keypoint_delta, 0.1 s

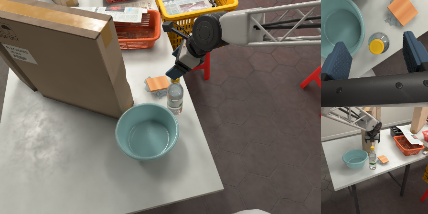R 24 573 529, -55 83 15, 26 0 97, 80. Camera 1597, -4 84 54, 100 4 0

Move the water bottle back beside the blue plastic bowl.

R496535500499500499499501499
